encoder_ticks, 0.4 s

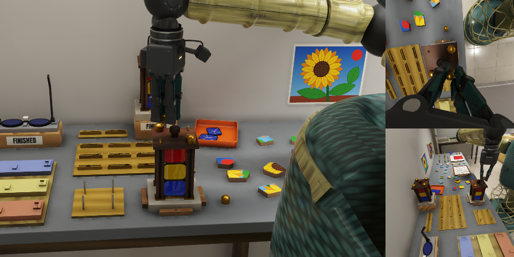R joints 106 5 99 100 108 97 -145, 535 248 1017, -1 0 -100, -89 45 1, 16. Torso joints 481. Base. Camera -481 383 1426, 90 -17 -40, -17 -98 3
3251,2100,3179,3189,3277,3156,398,16,481,0,0,2048

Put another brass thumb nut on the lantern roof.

3234,2074,3169,3186,3254,3144,325,8,481,0,0,2048
